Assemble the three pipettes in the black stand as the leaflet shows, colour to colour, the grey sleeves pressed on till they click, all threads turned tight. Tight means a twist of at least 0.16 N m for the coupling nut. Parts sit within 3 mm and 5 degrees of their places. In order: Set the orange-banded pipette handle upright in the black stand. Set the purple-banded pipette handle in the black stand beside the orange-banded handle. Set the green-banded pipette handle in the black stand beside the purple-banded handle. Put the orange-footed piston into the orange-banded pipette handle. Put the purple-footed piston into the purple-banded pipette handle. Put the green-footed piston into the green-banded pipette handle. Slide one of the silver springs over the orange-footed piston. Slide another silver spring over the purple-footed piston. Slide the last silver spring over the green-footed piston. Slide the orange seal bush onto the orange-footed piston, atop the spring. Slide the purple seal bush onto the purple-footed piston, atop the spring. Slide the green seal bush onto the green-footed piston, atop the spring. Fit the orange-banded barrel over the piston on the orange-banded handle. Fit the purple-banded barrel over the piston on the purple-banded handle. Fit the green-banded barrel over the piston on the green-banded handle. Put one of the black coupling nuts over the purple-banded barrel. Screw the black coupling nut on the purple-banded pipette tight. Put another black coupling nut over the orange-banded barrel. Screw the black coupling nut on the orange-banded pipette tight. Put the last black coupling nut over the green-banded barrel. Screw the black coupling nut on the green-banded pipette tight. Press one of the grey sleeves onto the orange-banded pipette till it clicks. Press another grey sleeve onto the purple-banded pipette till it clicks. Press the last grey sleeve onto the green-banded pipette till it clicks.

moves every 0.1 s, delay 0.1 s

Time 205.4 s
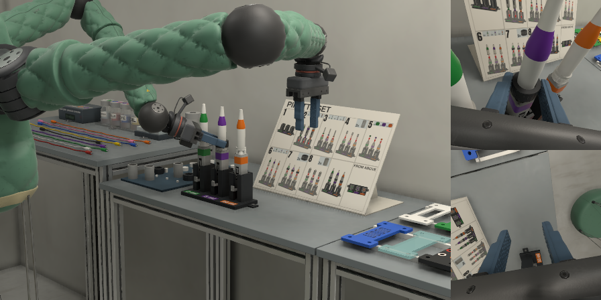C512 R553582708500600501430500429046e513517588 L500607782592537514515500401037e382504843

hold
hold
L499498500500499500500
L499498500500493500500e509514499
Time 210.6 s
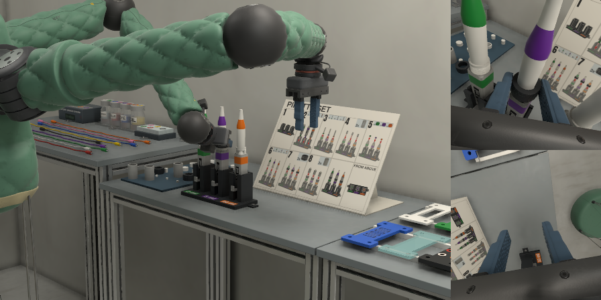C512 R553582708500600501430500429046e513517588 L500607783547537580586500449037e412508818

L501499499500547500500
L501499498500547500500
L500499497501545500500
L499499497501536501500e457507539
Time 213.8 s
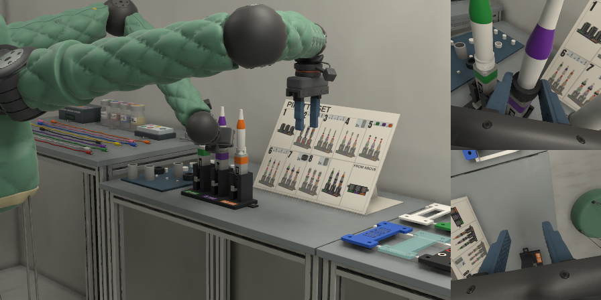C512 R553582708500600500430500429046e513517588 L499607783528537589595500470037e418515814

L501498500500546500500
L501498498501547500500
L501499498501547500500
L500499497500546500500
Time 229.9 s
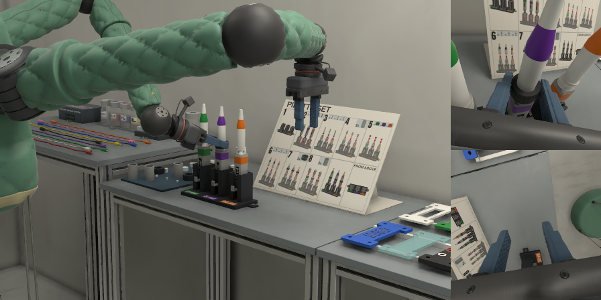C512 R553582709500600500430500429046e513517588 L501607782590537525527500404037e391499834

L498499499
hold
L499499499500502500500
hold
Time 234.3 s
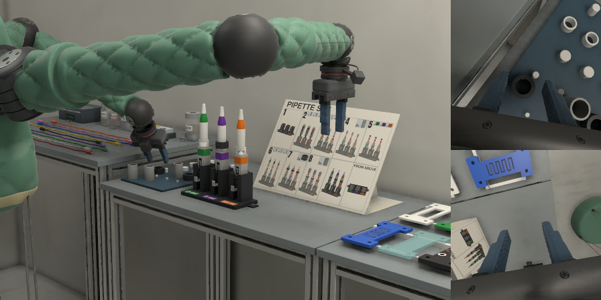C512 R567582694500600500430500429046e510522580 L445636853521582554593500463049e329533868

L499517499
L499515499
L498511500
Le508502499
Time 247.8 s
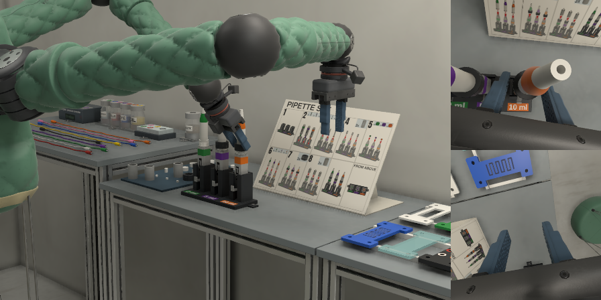C512 R567582694500600500430500429046e510521580 L513606769544582537564500423045e405493818

L497499500500450500500
L497498500500449500500e534520464
L496498501500448500500
L495498501501449500500e529528472
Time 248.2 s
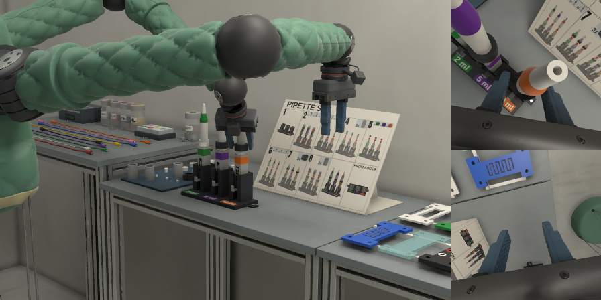C512 R567583694500600500430500429046e510521580 L513606769503582557600500494045e419498802

L495498500501450500500e526531477
L496498499500450500500e522533482
L496499499500450500500e519536487
L497499499500452500500e515534491
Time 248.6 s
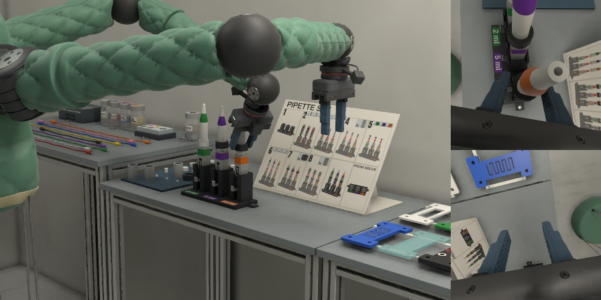C512 R567582694500600500430500429046e510521580 L511606769468582548583500555045e425506797

L497498499500461500500
L498498500501473500487
L498499500501487500500
L498499500500496499500
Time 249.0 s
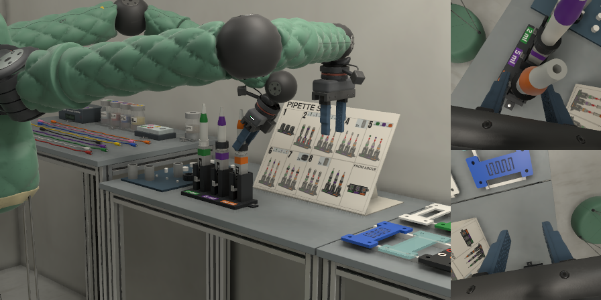C512 R567582694500600500430500429046e510521580 L511606768449582527546500589041e428514798

hold
L498498500500502500500
L499498500500509500495
L499498501500519500500e506500489
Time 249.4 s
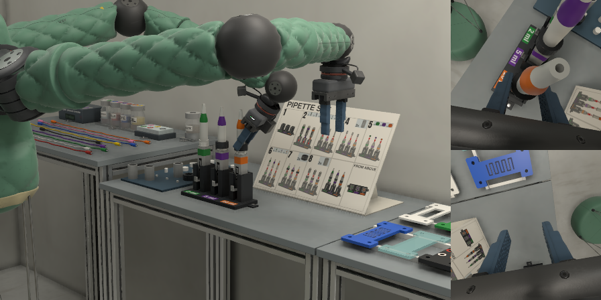C512 R567582694500600500430500429046e510521580 L511606768449582527547500588036e428514798

L499498501500533500500
L499498501500543500500e499488494
L500498501500550500500e495483498
L500499501500551501500
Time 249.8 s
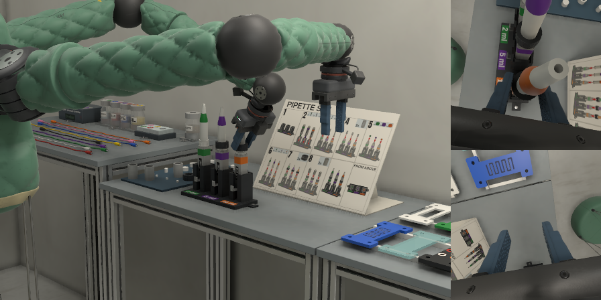C512 R567582694500600500430500429046e510521580 L512606769474582552589499546036e425505797

L500499501500551501500e488485511
L500498501499551501500
L500499501499550501500e481489522
L500499500500550501500
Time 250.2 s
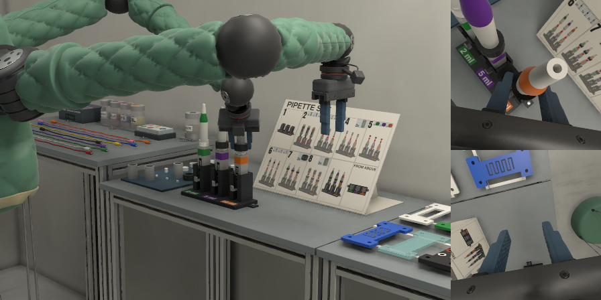C512 R567582694500600500430500429046e510521580 L513607769511582557598499482036e419498803

L499499499500550501500e477496530
L499499499500548501500
L498499499500538501500
L498499500500528500510
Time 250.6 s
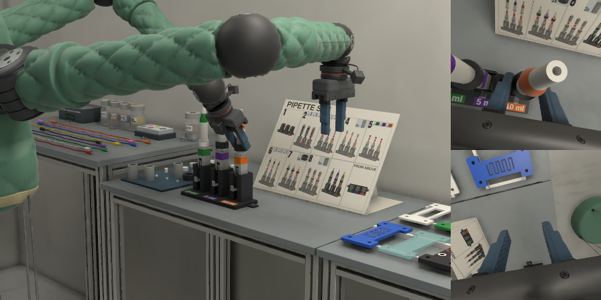C512 R567582694500600500430500429046e510521580 L513607768547582534559500419036e405494819

L498498500500514500508
hold
L499499500500500501500
L499499501500498501500
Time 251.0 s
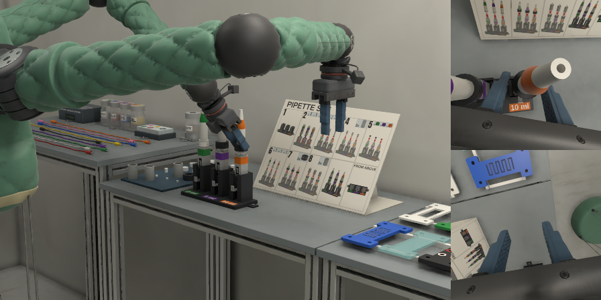C512 R567582694500600500430500429046e510521580 L513606768551582528548500412044e402494822

L498499502500491500500e512504489
L498498502500481500500
L498498501500467500500
L498499500500456500500e534512465
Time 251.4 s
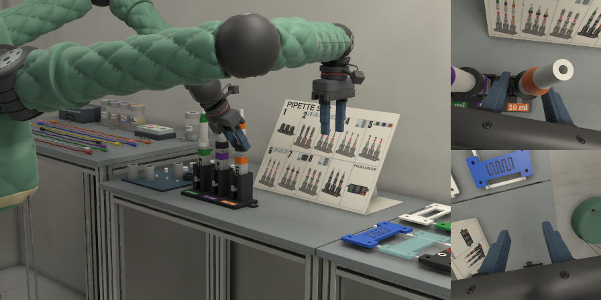C512 R567582694500600500430500429046e510521580 L513606769541582540570500428044e407494816

L497499500500450500500
L497498500500448500500e535520464
L496498501500448500500
L495498500501450500500e529528472
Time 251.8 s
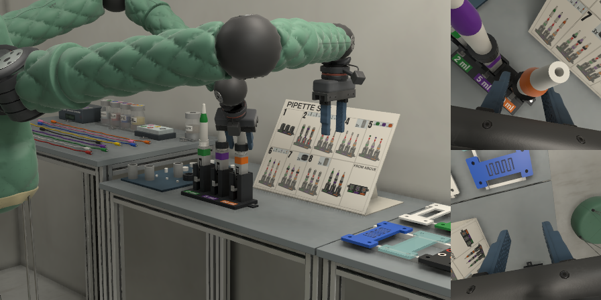C512 R567582694500600500430500429046e510521580 L513607769509582556599500485044e417497805

L495499501501449500500e526532476
L496499499500450500500e523533480
L497498499500449500500e519535486
L497498499500452500500
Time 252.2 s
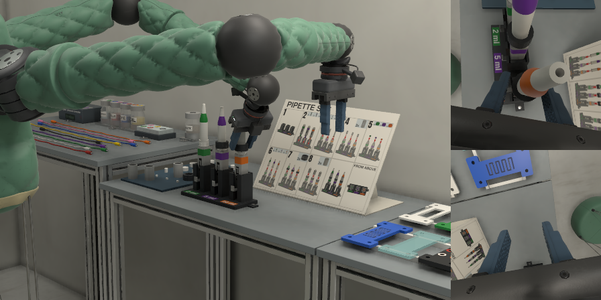C512 R567582694500600500430500429046e510521580 L511607769464582545578500563044e427509797

L497498500500461500500e511529495
L497499500500473500500
L498498499500487499500
hold
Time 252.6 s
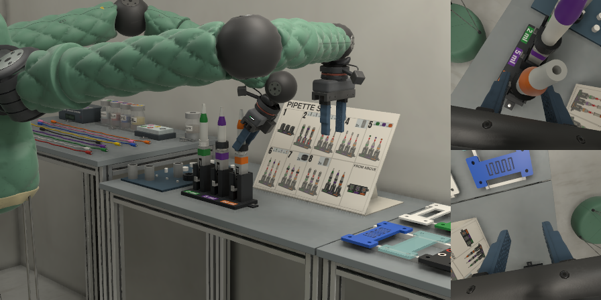C512 R567582694500600500430500429046e510521580 L511607768449582526546500589044e428514798

L498498500501500500500
hold
L499499500500500500500
hold
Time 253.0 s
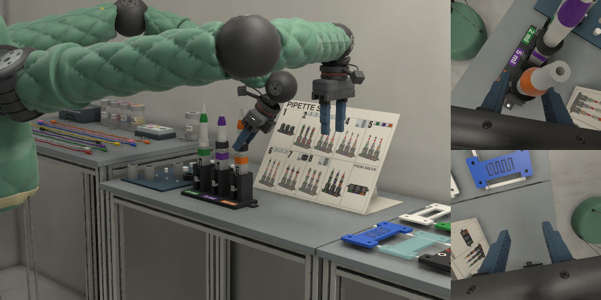C512 R567582694500600500430500429046e510521580 L511606768449582526545499589044e428515798

hold
L498498500500500500487
L498498500
hold
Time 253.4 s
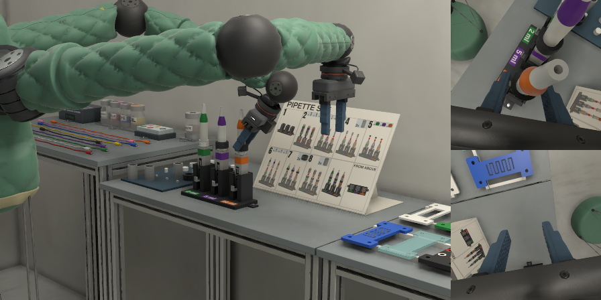C512 R567582694500600500430500429046e510521580 L511607768449582526545500589039e428515798

hold
L498499500500505500500
L498499501500513500494
L499499501500526499500e504497491
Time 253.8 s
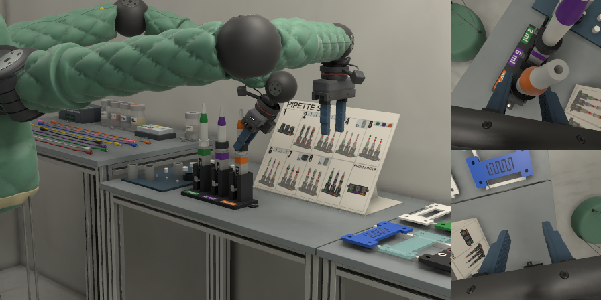C512 R567582694500600500430500429046e510521580 L511607768450582529549500587036e428515798

L499499502500539500500
L500499501500547500500e498485495
L500499501500550500500
L500499501500551500500e490484508
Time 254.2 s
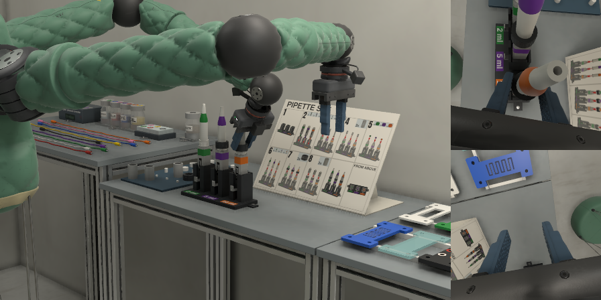C512 R567582694500600500430500429046e510521580 L512607769474582551589499546036e426508797

L500499501500551501500e486485514
L500499501500551501500
L500499500499550501500e480492525
L500499500499551501500
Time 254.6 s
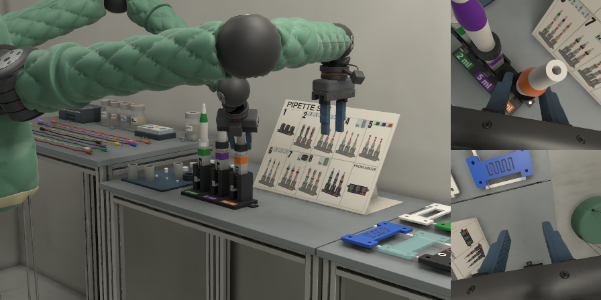C512 R567582694500600500430500429046e510521580 L513607769521582554593500464036e415496807

L499499499500550501500e475498532
L498499499500544500500
L498499499500532501500
L498499500500521501510
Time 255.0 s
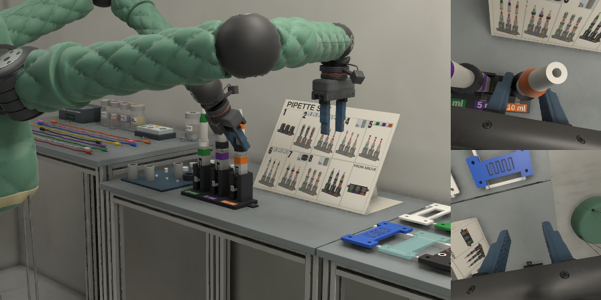C512 R567582694500600500430500429046e510521580 L513607768549581532555500417036e404494820

L499499500500509501508
hold
hold
L498498501500495500500e508503493
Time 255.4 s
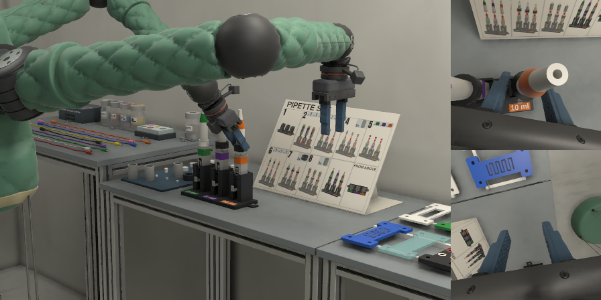C512 R567582694500600500430500429046e510521580 L513607768550582528548500413044e402494822

L498498502500487500500e514504487
L498498502500474500500
L498499501500460500500e532510468
L497499500500452500500
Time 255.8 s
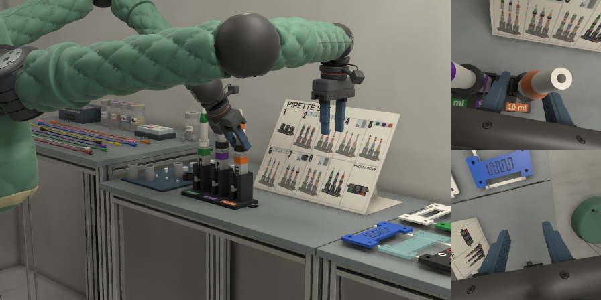C512 R567582694500600500430500429046e510521580 L513607769537582544576500435044e409495814

L497498500500450500500e535518464
L496498501500449500500
L495498501500448500500e531527470
L495499500500449500500e528529473
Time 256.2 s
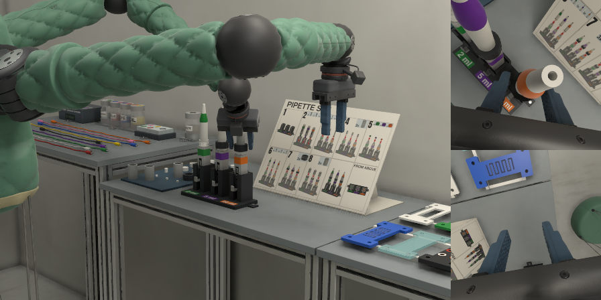C512 R567583694500600500430500429046e510521580 L512607769498582557600500504044e421501802

L496499500501450500500e524532478
L496499499501450500500e521536484
L497499499500450500500e517535489
L498498499500456499500
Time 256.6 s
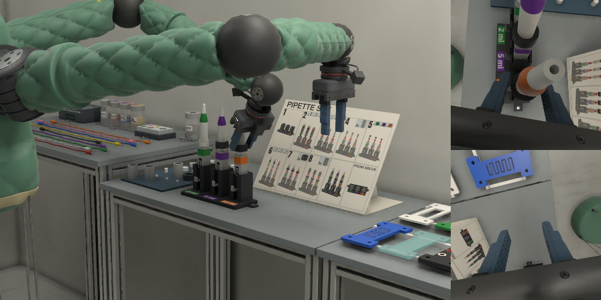C512 R567582694500600500430500429046e510521580 L511607769464582545578500563044e426508798

L497498499500468500500
L497499499500481500487
L498498500500491500500
hold
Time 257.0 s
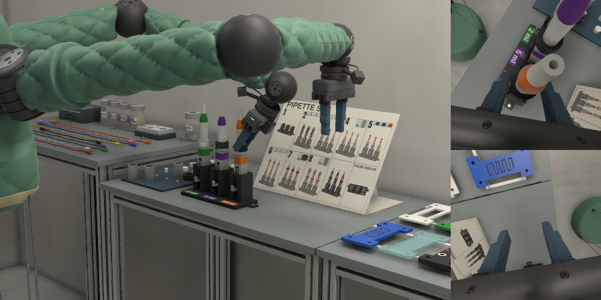C512 R567582694500600500430500429046e510521580 L511607768449582526545500589044e428516799

hold
hold
L498499501500501500494
L498499501500505499500e506505491
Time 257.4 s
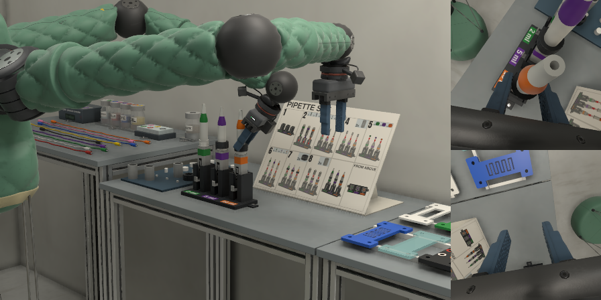C512 R567582694500600500430500429046e510521580 L511607768448582526545500589037e428516799

L498499501500513499500
L499499501501526500500e504497489
L499499502500539500500e502490491
L500499502500547500500
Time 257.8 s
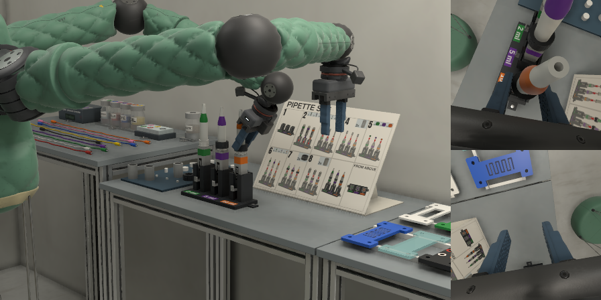C512 R567582694500600500430500429046e510521580 L511607769458582539567500574037e428513798

L500499502500550500500e494484502
L500499501500551500500
L500499501500550500500e487486513
L500499501500552500500
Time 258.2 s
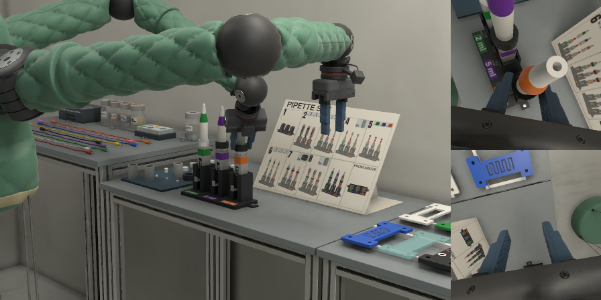C512 R567582694500600500430500429046e510521580 L512607769494582557599500510037e423503800

L500499500500551500500e480490524
L500499500500551500500
L500499499500549501500e475498531
L499499499500544501500
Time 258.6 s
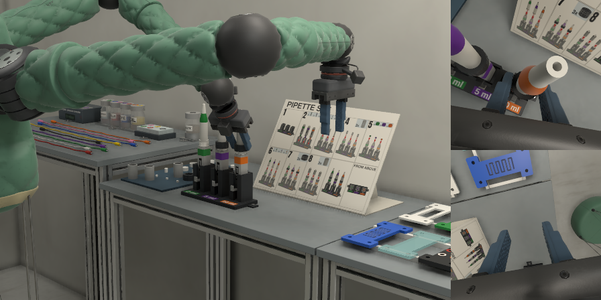C512 R567582694500600500430500429046e510521580 L513607769535582546580500440037e412495811

L499499500500532501500
L498499500500520500500
hold
L498498500500502501500
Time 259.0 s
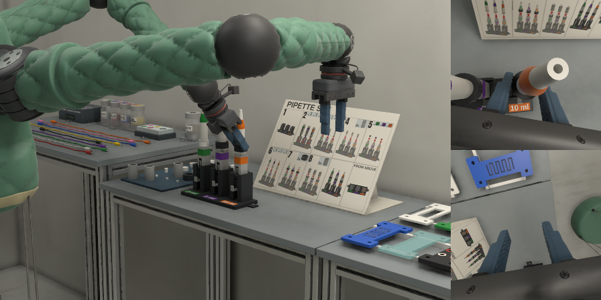C512 R567582694500600500430500429046e510521580 L513607768551581528548500412037e402495822

hold
hold
hold
L498498501500499500510
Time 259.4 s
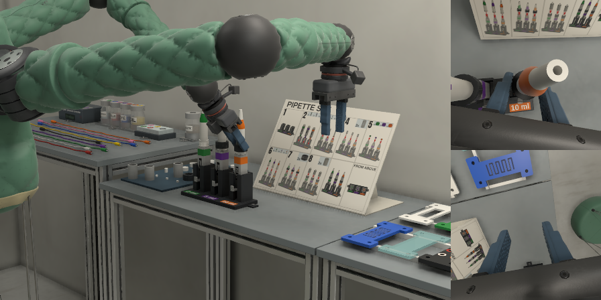C512 R567582694500600500430500429046e510521580 L513607768551582528548500412037e402495822

L498498501500499500508
hold
hold
L499499500500496500500
